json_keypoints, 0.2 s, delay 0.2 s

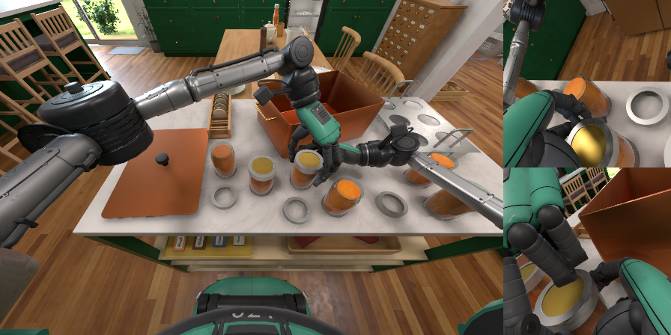R 425 -145 53, -45 78 -43, 86 50 0, 79, tips 17 -1 125, 24 92 126, 7 95 125, -10 40 59, -22 40 54. L 422 -140 98, 0 0 -100, 71 70 0, 79, tips 19 0 124, 24 -94 126, 5 -94 126, -10 -40 58, -22 -41 54. Base. Head 0 43. Camera 150 0 416, 61 0 -79, 0 -100 0
{"right": {"points": [479.3, -238.0, 105.4, 382.0, -169.6, 53.5, 467.5, -119.7, 53.3], "thumb": [16.8, -0.7, 124.6], "index": [23.9, 92.2, 125.8], "middle": [6.6, 94.6, 125.3], "ring": [-9.9, 40.2, 58.7], "little": [-21.6, 40.0, 53.5]}, "left": {"points": [422.3, -139.8, 217.5, 457.2, -105.5, 97.3, 387.2, -175.0, 97.7], "thumb": [19.5, -0.4, 124.5], "index": [23.7, -93.8, 125.5], "middle": [4.9, -94.4, 125.5], "ring": [-10.0, -40.4, 58.3], "little": [-21.6, -40.6, 53.8]}, "base": [0.0, 0.0, 0.000], "head": [0.002, 0.752]}

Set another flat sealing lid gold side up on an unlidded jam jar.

{"right": {"points": [479.3, -237.9, 105.3, 382.0, -169.4, 53.4, 467.3, -119.6, 53.3], "thumb": [15.3, -0.3, 124.7], "index": [23.8, 94.3, 125.7], "middle": [6.6, 94.0, 125.2], "ring": [-10.1, 40.2, 63.6], "little": [-21.2, 38.8, 58.7]}, "left": {"points": [422.5, -139.9, 217.1, 457.4, -105.7, 96.9, 387.4, -175.2, 97.3], "thumb": [16.0, 0.1, 124.5], "index": [23.6, -93.5, 125.5], "middle": [6.4, -93.6, 125.5], "ring": [-10.0, -40.1, 63.3], "little": [-21.3, -39.3, 58.0]}}
